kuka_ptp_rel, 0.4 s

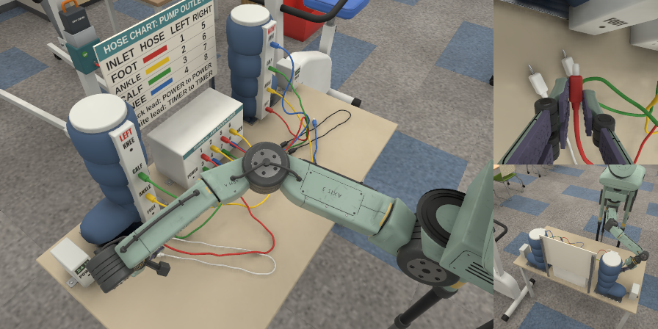R joints -6 102 -112 71 82 -104 67, 782 250 81, 28 -59 -76, 1 -79 61, 13. Torso joints 618. Base. Camera 340 479 913, 37 -54 -76, -81 -58 2

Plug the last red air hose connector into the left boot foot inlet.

PTP_REL {A1 4.29, A2 -1.42, A3 -0.60, A4 -1.08, A5 -3.07, A6 2.30, A7 -3.65}
GRIP(6.2)
